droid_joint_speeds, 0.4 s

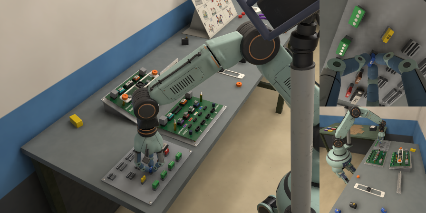R joints -55 26 90 -10 57 42, 295 434 26, -1 2 -100, 95 30 0, 10, tips 0 -13 147, 11 7 147, -12 7 147. Torso joints 154. Base. Camera -335 869 820, 64 -50 -59, -64 -76 -6

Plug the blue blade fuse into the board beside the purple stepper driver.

[0.00, -0.01, -0.01, 0.00, 0.02, 0.00, 0.70, 0.000, 0.073, -0.058, -0.077, -0.047, -0.091, 0.077, -0.043, -0.086, 0.000, 0.000, 0.000, 0.000]
